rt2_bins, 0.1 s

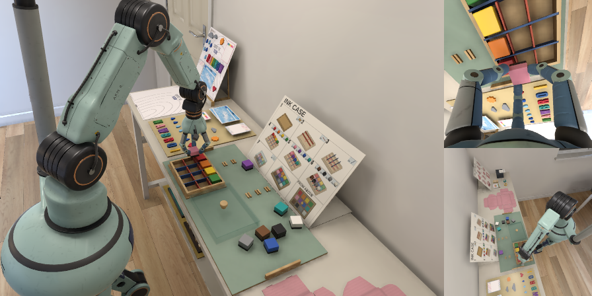R 392 241 88, 1 1 -100, -67 74 0, 37, tips 0 -26 147, 23 14 146, -23 13 147. Base. Camera 12 -705 836, 38 71 -59, 90 -44 4

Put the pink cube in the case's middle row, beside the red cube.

0 124 128 125 128 128 129 215 128 128 128 128 128 128 128 128 128 128 128 128
